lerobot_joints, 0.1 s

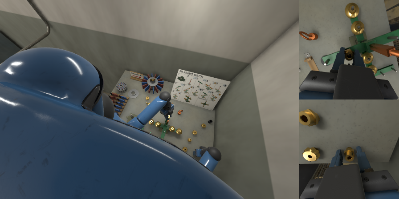R joints 13 -21 105 0 -84 -38, 294 -265 864, 0 0 -100, 41 -91 0, 39. L joints -14 -3 108 21 -105 -86, 384 63 982, -9 -33 -94, -96 27 0, 25. Torso joints 844. Base. Camera 84 37 1752, 39 27 -88, 56 -83 0
{"right_j1.pos": 13.1, "right_j2.pos": -20.5, "right_j3.pos": 104.8, "right_j4.pos": 0.1, "right_j5.pos": -84.2, "right_j6.pos": -37.6, "right_grip.pos": 41, "left_j1.pos": -13.7, "left_j2.pos": -3.0, "left_j3.pos": 108.3, "left_j4.pos": 20.7, "left_j5.pos": -105.0, "left_j6.pos": -86.3, "left_grip.pos": 26, "t1.pos": 844.2, "forward.pos": 0.0, "left.pos": 0.0, "turn_left.pos": 0.0}

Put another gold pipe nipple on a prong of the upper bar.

{"right_j1.pos": 13.1, "right_j2.pos": -20.5, "right_j3.pos": 104.8, "right_j4.pos": 0.0, "right_j5.pos": -84.1, "right_j6.pos": -37.6, "right_grip.pos": 14, "left_j1.pos": -13.8, "left_j2.pos": -3.2, "left_j3.pos": 108.4, "left_j4.pos": 20.8, "left_j5.pos": -104.9, "left_j6.pos": -86.2, "left_grip.pos": 41, "t1.pos": 844.2, "forward.pos": 0.0, "left.pos": 0.1, "turn_left.pos": 0.0}
